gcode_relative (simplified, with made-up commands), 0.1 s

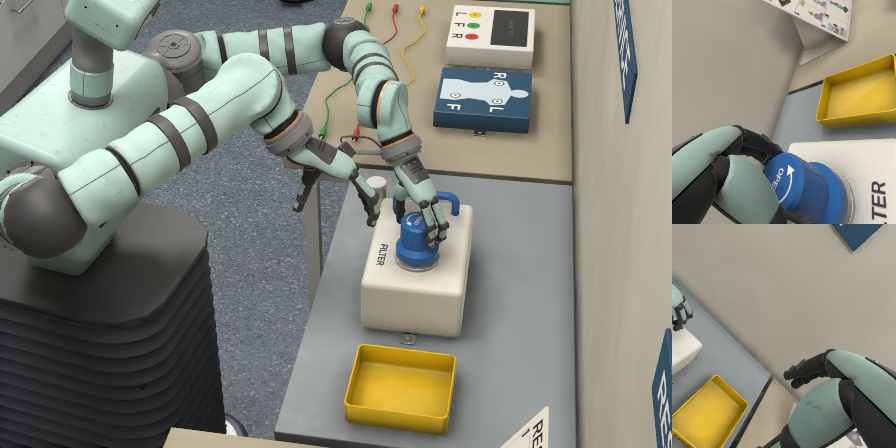R 540 -163 335, 0 0 -100, 100 9 0, 81, tips 13 -10 103, 18 89 104, 3 90 105. L 595 57 159, 0 1 -100, -84 54 1, 63, tips 12 -2 105, 18 -77 105, 4 -77 105. Base. Camera 896 -1144 1091, -27 75 -60, 95 33 -2

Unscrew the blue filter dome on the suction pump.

T2 G91 G1 X0.0 Y0.0 Z0.0 A0.0 B0.1 C-11.9 S63.1
